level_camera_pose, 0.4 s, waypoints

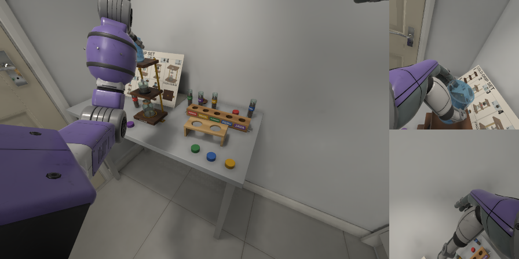R 148 -34 221, -37 14 92, 91 -15 39, 96, tips 15 -12 123, 21 106 124, 4 106 125, -13 107 122. L -248 103 669, 25 58 77, 95 0 -31, 51, tips 15 -8 124, 24 -74 126, 6 -75 125, -10 -42 56. Base. Camera 450, 0 63 78, 100 0 0
R537491305463514592591485539096t500500500i500500500m500500500r500500500 L438526417525558577595500469051t500500500i500500500m500500500r500500500 B500500500

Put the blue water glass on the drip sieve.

L438527417525559577595499469055t500502500i500497500m501497500r500499500
